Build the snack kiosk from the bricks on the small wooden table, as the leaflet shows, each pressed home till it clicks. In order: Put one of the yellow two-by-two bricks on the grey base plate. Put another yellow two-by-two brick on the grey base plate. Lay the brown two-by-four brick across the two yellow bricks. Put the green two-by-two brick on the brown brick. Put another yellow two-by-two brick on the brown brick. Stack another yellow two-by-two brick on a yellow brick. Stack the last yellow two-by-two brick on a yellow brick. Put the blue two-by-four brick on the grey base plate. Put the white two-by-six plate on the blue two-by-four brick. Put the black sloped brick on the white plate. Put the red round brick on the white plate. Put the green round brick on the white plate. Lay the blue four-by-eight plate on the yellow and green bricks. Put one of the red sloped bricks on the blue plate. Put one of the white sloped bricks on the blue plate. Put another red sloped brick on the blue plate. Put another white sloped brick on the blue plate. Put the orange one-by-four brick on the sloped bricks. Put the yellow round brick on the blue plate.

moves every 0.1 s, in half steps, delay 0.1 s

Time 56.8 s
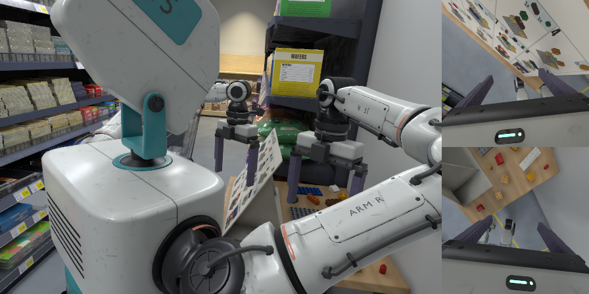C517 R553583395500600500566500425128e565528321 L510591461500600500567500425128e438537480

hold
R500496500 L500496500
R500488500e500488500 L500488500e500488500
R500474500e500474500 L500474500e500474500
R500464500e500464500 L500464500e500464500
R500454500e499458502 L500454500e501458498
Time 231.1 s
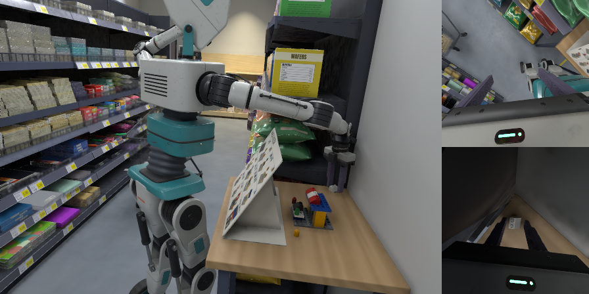C517 R626631536506600502539500408050e576542480 L459533622500600500564500423128e398500648

hold
R500500500500500500467
hold
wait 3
R496482496500504500500
R491464487500510500500
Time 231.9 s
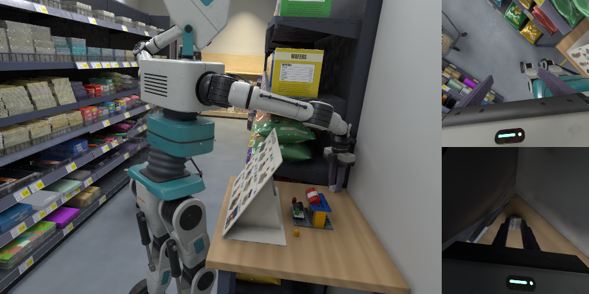C517 R626630535506600502538500407031e576541479 L459533622500600500564500423128e398500648

R479460469502526500500
R468466450502542500500
R461468437500552500500
R456468430500558502500
R454468428500560502500
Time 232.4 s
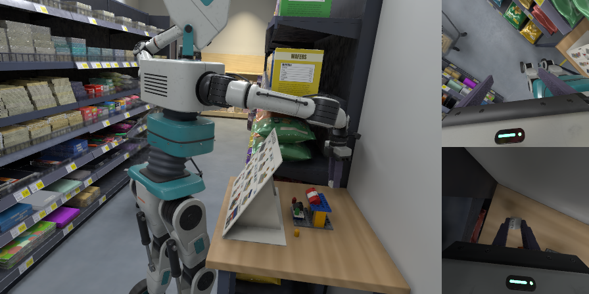C517 R616619520508600500493501400031e572535460 L459533622500600500564500423128e398500648

R454468428500560502500
R454470428500560504500
R454472428500560504500
R454474428500560502500
R454474428500560502500
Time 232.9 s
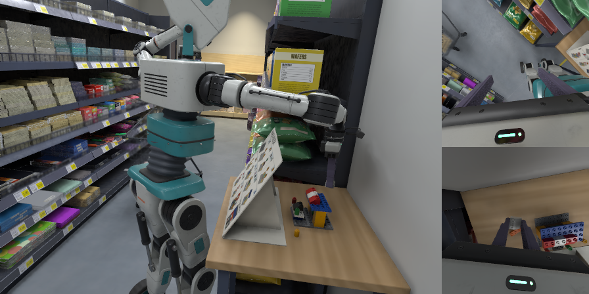C517 R603611500506600497440501420031e562531441 L459533622500600500564500423128e398500648

R452476428500560502500
R452476428500560502500
R454478428500562502500
R454478428500562502500e442490449
R452480428500560502500e437496450
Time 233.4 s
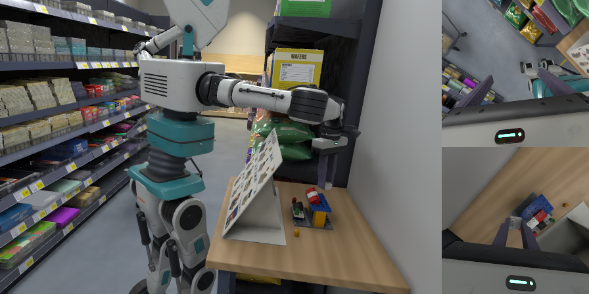C517 R592605482503600495408501461031e546527425 L459533622500600500564500423128e398500648

R452482430500560502500e431494454
R454490432500558502500e432496460
R459500437500554502500
R471512454500538500500
R483522474498522500500
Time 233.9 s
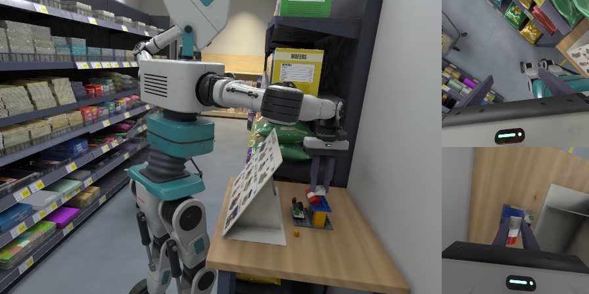C517 R580604465500600495400500510031e529525415 L459533622500600500564500423128e398500648

R493520489498510500500
R498510498
R500504498
R500502500
hold
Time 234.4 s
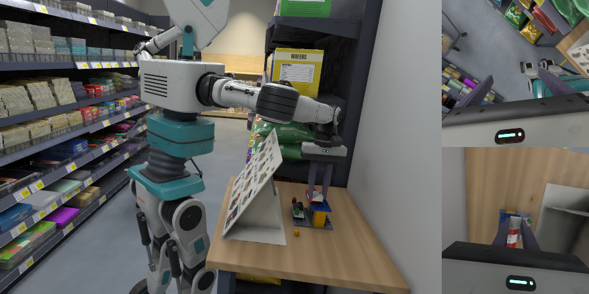C517 R579607464500600494401501514031e528525415 L459533622500600500564500423128e398500648

hold
R500500500
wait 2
R502506498
R502514496500498502500
R502518496
R500518500500498500500
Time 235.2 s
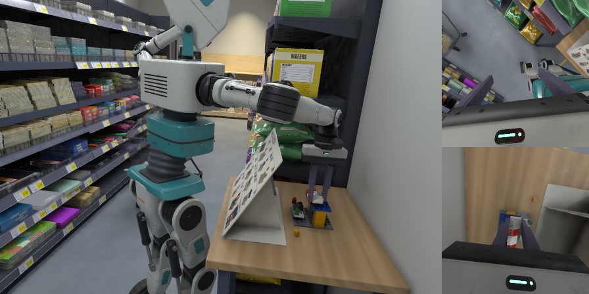C517 R580609463499600494401500513031e529525415 L459533622500600500564500423128e398500648

R500516502
R502516504
R502518502
R500516500
R498510500
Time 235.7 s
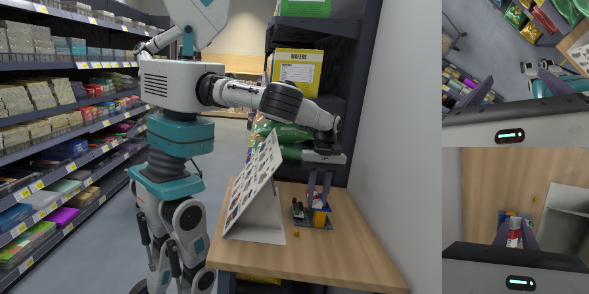C517 R580613464499600494401500513031e530525416 L459533622500600500564500423128e398500648

hold
hold
hold
R500512500
R500516500
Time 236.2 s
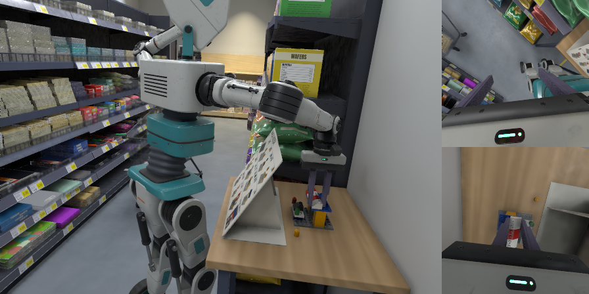C517 R580614464499600494401500513031e531525416 L459533622500600500564500423128e398500648

hold
hold
hold
R500508500
R500502500500500500510
R500500500500500500509
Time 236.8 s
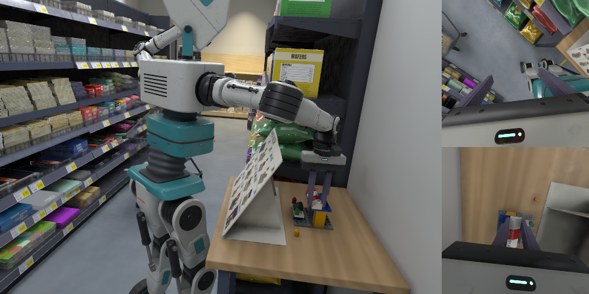C517 R580614464500600494401500513031e530525416 L459533622500600500564500423128e398500648

hold
hold
R500496500
R500476500
R500452500
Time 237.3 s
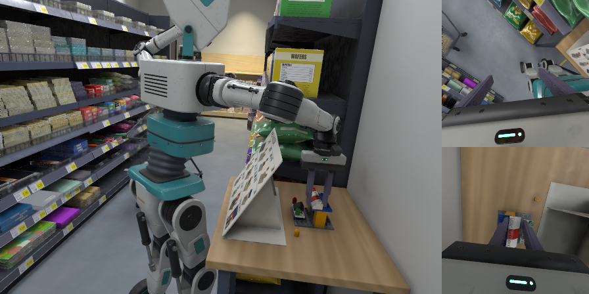C517 R580611464500600494401500513040e530524415 L459533622500600500564500423128e398500648

R500438504e489508495
R503436512500498500494
R513448540502490500500
R522466569502482502500
R530488588502476502500
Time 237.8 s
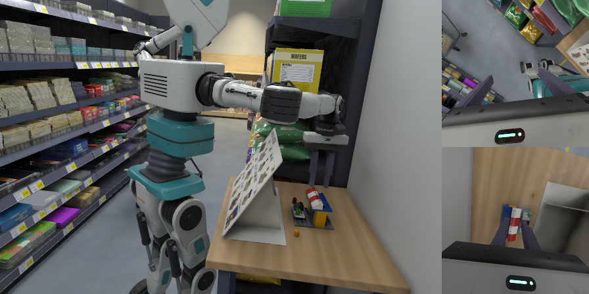C517 R583597472500600495400500505034e535526418 L459533622500600500564500423128e398500648

R531508596504474500500
R531526598504474500500
R529540594504476500500
R526556588504478498500
R525568579504480498500
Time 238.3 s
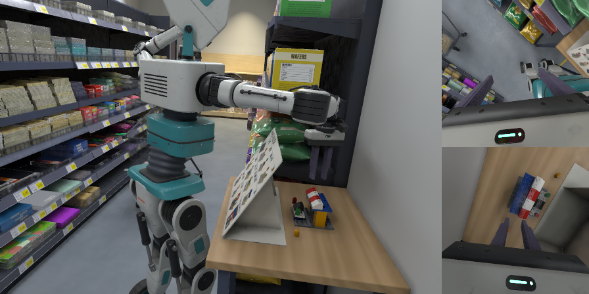C517 R591605498500600498402499482034e556529433 L459533622500600500564500423128e398500648

R519576563504484498500
R513580544504488498500
R508568521
R505548507502498498500
R502524500
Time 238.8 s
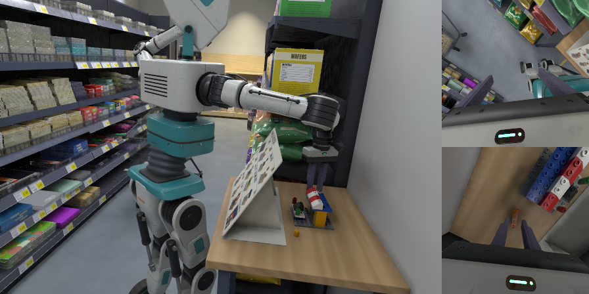C517 R594623508500600500404500473034e564534443 L459533622500600500564500423128e398500648

hold
R500500500500500500500
hold
hold
R500514500
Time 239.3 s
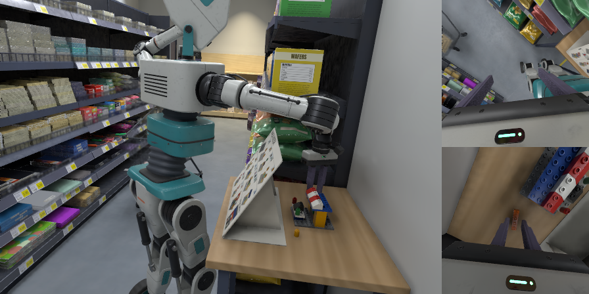C517 R594624509500600500404500473034e564534443 L459533622500600500564500423128e398500648

R500526500e505498507
R500528500
R502520502500500500466
R498514500
hold
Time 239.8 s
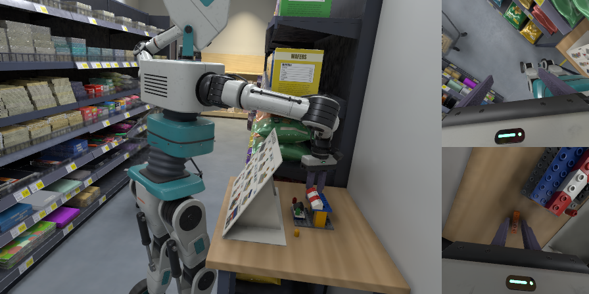C517 R594630509500600500404500473031e565535445 L459533622500600500564500423128e398500648

hold
hold
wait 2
R507480493500506500500
R512456483500512500500
R515434478500520500500
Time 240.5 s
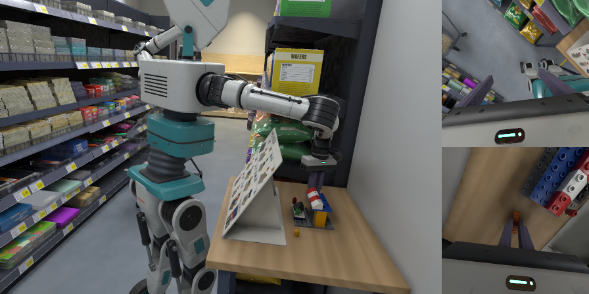C517 R595627508500600500403500476015e564533443 L459533622500600500564500423128e398500648

R514420469500528500500
R505418460500532500500
R492424451500532500500
R472444432500526502500
R457464417498520502500
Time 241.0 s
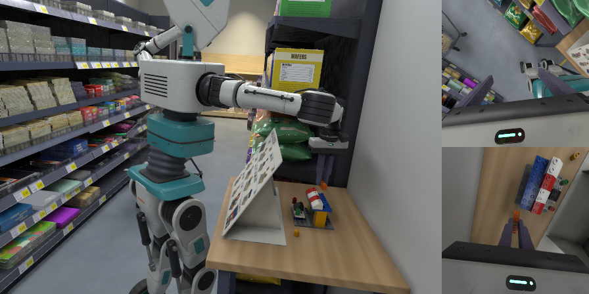C517 R595607497501600501400501502015e553528431 L459533622500600500564500423128e398500648

R452482414498514502500
R455494420500510502500
R467506442500506502500
R478514463500504502500
R490514485
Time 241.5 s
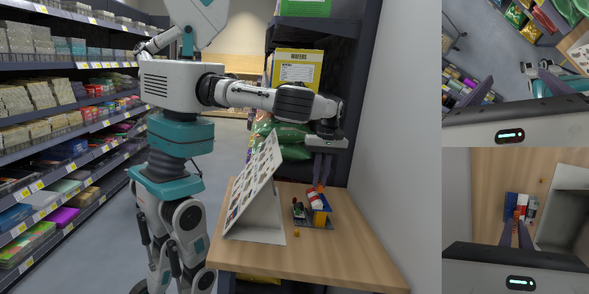C517 R584604477500600501401500513015e537525419 L459533622500600500564500423128e398500648

R498508496
R500504500498500500500
R500502500
hold
hold
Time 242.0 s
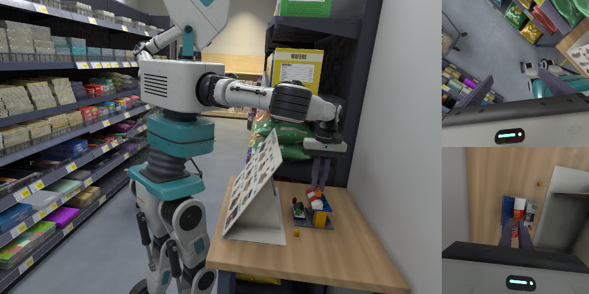C517 R584606476500600500401500513015e537525419 L459533622500600500564500423128e398500648

R502504500
R502508498500498500500
R502512498
R500514500
R500510500
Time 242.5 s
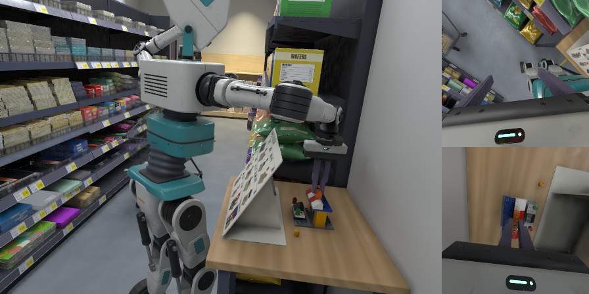C517 R584607475500600500401500513015e537525419 L459533622500600500564500423128e398500648

hold
hold
R500514500
R500518500
hold
hold
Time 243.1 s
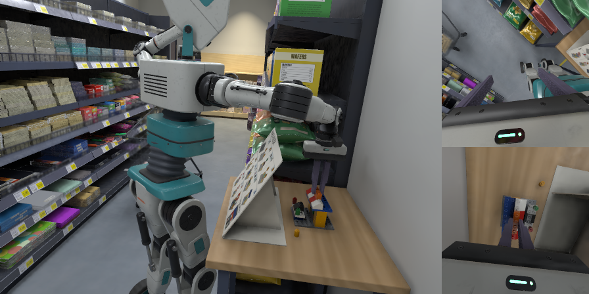C517 R584608475500600500401500513015e537525419 L459533622500600500564500423128e398500648

hold
R500508500
R500502500500500500510e496508496
R500500500500500500509
hold
hold
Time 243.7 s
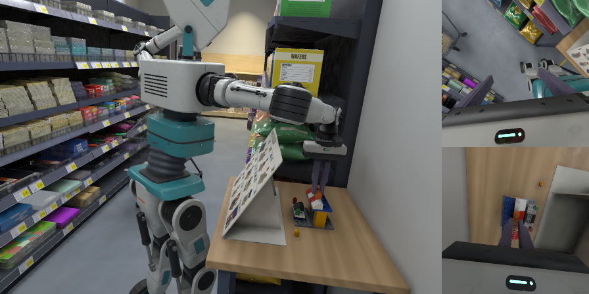C517 R584608475500600500401500513025e537526419 L459533622500600500564500423128e398500648

R500496502502500500509
R500474502
R498450498500498500500
R495440493
R488444484500496500500
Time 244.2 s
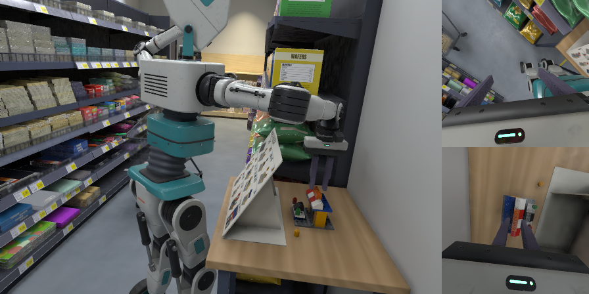C517 R584601475500600500401500512033e535526418 L459533622500600500564500423128e398500648

R470464460500486500500
R451490436500478500500e419500468
R442520425500476502500
R442544425500476502500
R448564431498478500500
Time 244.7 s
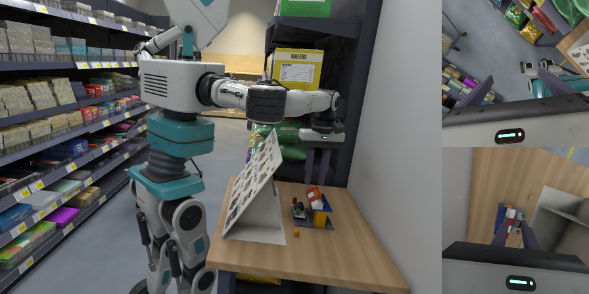C517 R573598461500600501400500495033e513524411 L459533622500600500564500423128e398500648

R453578440500480500500e432496492
R463586453500484500500e460504497
R475588469500490500500e484506498
R486572482500494500500
R495548493
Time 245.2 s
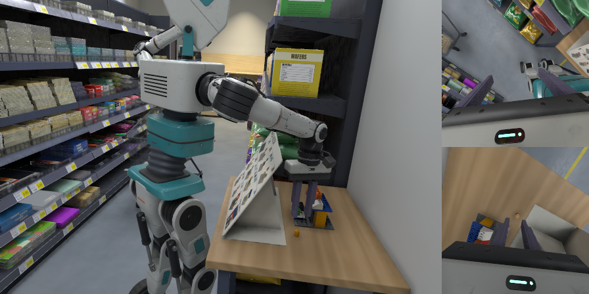C517 R562620448500600501402500481033e504524409 L459533622500600500564500423128e398500648

R498524498
hold
R500500500
hold
R500502500
R500514502
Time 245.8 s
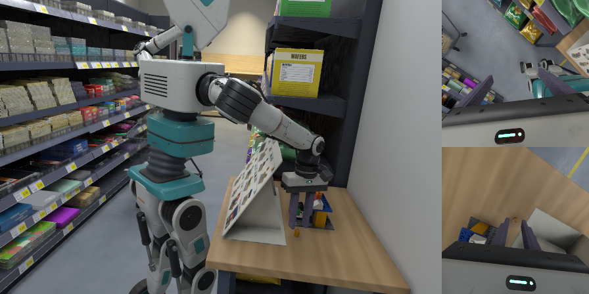C517 R562624447500600501402500480033e505524410 L459533622500600500564500423128e398500648

R498526504
R498528502
R500522500500500500467
R500514500
hold
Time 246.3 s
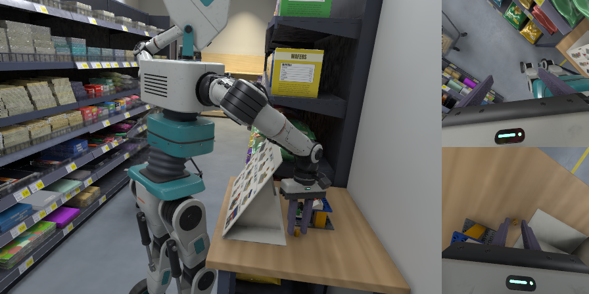C517 R562631448500600500402500480023e509525410 L459533622500600500564500423128e398500648

hold
hold
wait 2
R500476500e484500498
R502450502e478498499
R510438517500504500500e494496501
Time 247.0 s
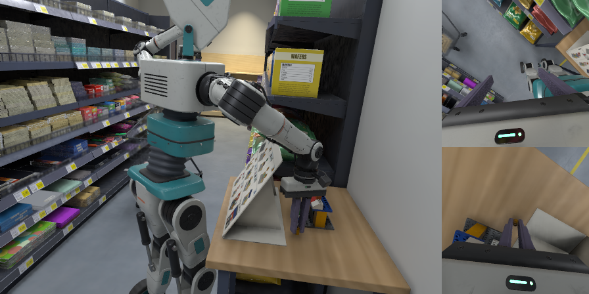C517 R562623448500600501402501481015e506525410 L459533622500600500564500423128e398500648

R520434535500508502500e516498502
R532426554500512502500e538506504
R540420569500516500500e557512509
R545424580500518500500
R548432588500518500500
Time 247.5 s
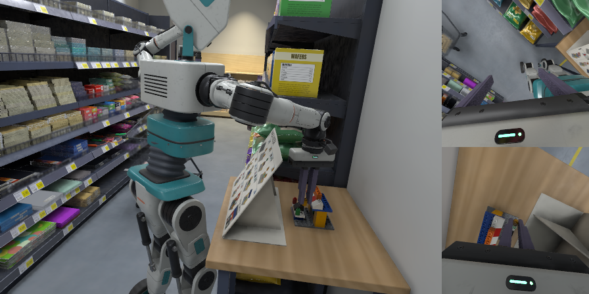C517 R571605463500600500400500492015e517526411 L459533622500600500564500423128e398500648

R553448595500520500500
R555466597500522500500
R550494588500520500500
R542522573500516500500
R525540543502510498500
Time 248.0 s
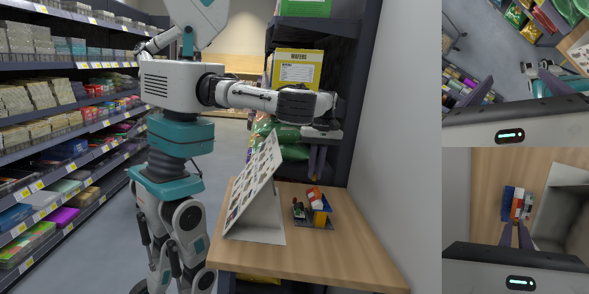C517 R584599487499600499401499511015e545527424 L459533622500600500564500423128e398500648

R512544518502504498500
R504530504
R500512500
R500504500
hold
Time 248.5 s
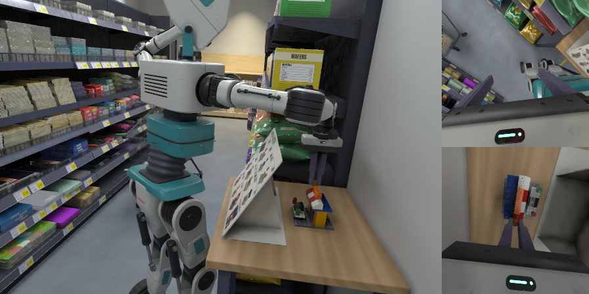C517 R586606490500600500401500513015e547528426 L459533622500600500564500423128e398500648

hold
hold
R500504500
R498508500
R498510500
R500508500
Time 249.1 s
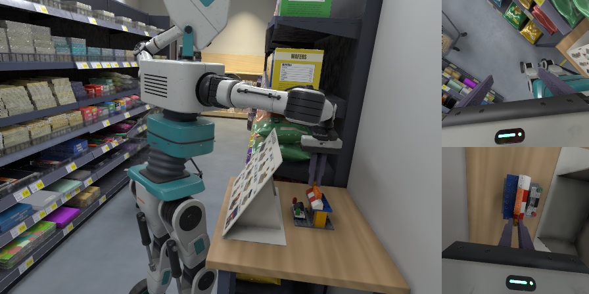C517 R586607490500600500401500513015e547528426 L459533622500600500564500423128e398500648

R500506498
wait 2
R500504500
R500502500
R502502500
hold
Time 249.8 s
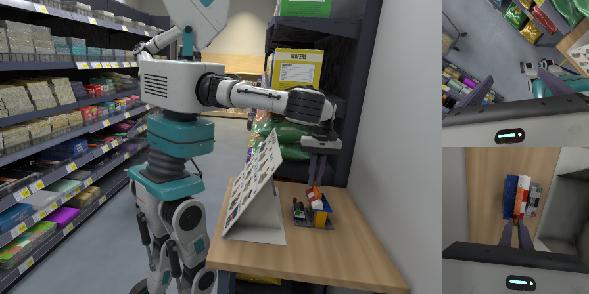C517 R586607490500600500401500513015e548528426 L459533622500600500564500423128e398500648

R498502500
hold
hold
R500502498
R500504498
R500506498
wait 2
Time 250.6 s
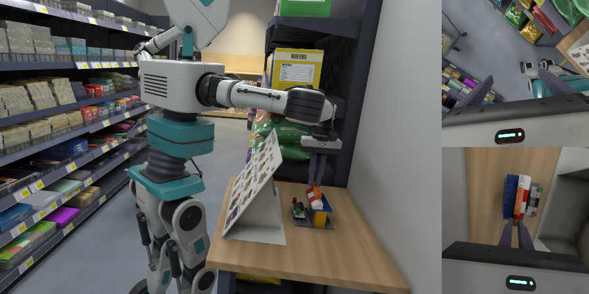C517 R586607490500600501401500512015e547528426 L459533622500600500564500423128e398500648

R500504498
R500502498
R498502496
R496502496
R498500502
R502500504500502500500
R504500502
R502500496500500500500
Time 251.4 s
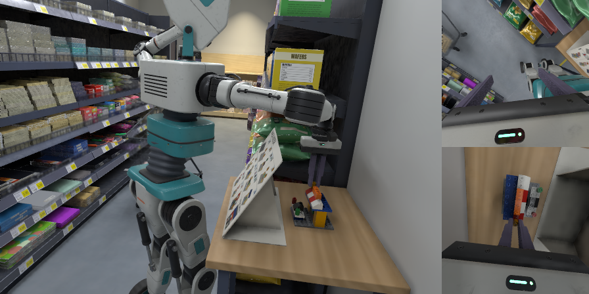C517 R585607490500600500401500513015e547528426 L459533622500600500564500423128e398500648

hold
R500500500
R500502502
R500504502
hold
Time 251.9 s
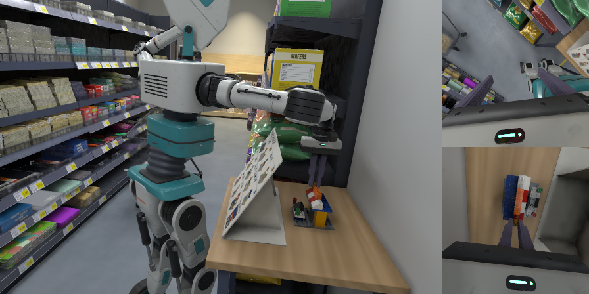C517 R586608489500600500401500513015e547528426 L459533622500600500564500423128e398500648

R500504502
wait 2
R500508500
R500512500
R500510500
hold
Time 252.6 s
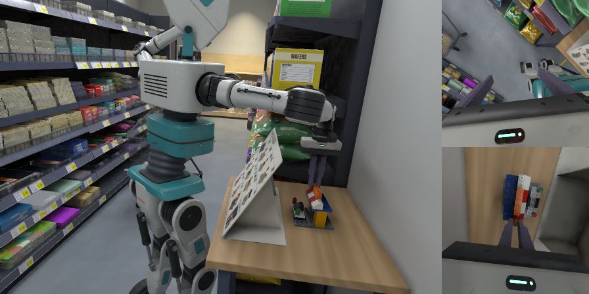C517 R586608489500600500401500513015e548528426 L459533622500600500564500423128e398500648

hold
R500504500
R500500500500500500510
R500500500500500500509
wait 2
R500496500500500500540
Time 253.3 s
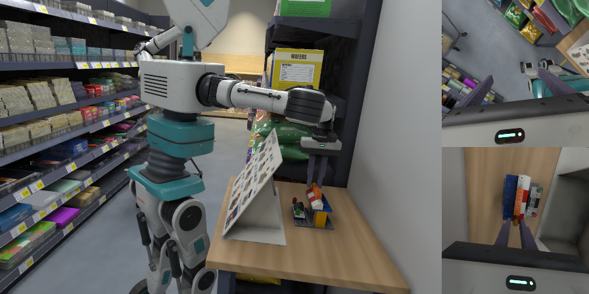C517 R586608489500600500401500513024e547528426 L459533622500600500564500423128e398500648

R500474500500500500540
R498448500500500500540
R484426500500500500540
R468412500500500500529
R456410499
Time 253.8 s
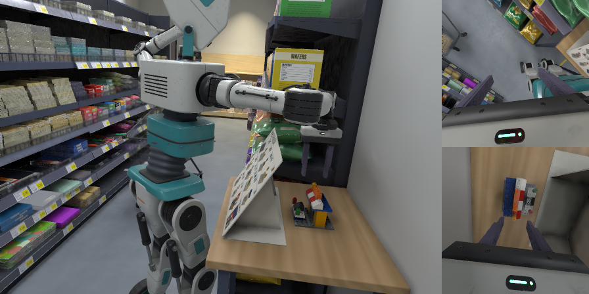C517 R582593490501600501401501513065e545527424 L459533622500600500564500423128e398500648

R452418496e491506491
R460440497
R472462499
R484482500
hold
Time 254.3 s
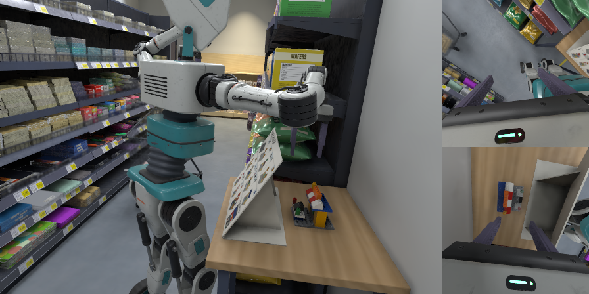C517 R573578489501600500401501513080e542528422 L459533622500600500564500423128e398501648

R500500500
hold
hold
hold
hold
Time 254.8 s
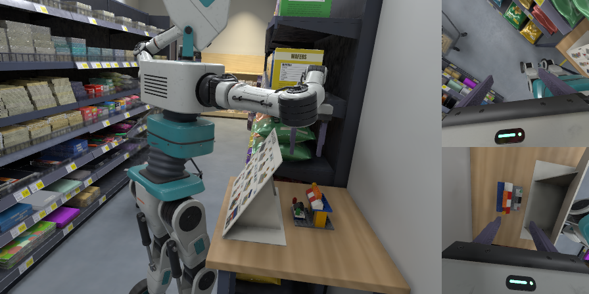C517 R573578489500600500401500513080e542528422 L459533622500600500564500423128e398501648

hold
hold
hold
hold
hold
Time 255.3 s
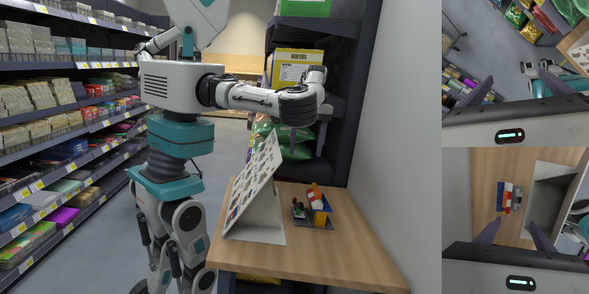C517 R573578489500600500401500513080e542528422 L459533622500600500564500423128e398501648

done
